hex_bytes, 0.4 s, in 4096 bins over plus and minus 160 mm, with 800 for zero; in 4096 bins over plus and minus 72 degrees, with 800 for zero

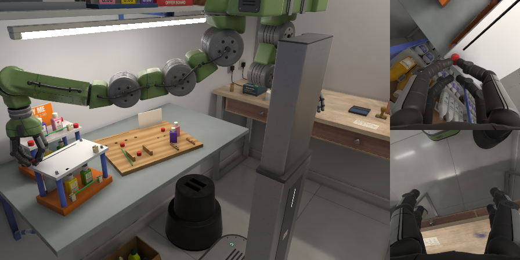R 643 551 1479, 0 100 0, -60 0 80, 126, tips 18 -74 147, 18 74 147, -18 74 147, -18 -74 147. L -510 492 777, 0 100 -2, 96 0 29, 5, tips 18 9 147, 18 -11 147, -18 -9 147, -18 10 147. Base. Camera 677, 1 44 90, 100 -2 0

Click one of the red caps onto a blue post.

7F97FE8048008008000008008008008008008008008008008008008008008178477F68087FDFB380080D7FD80080D801800800800800800800800800800
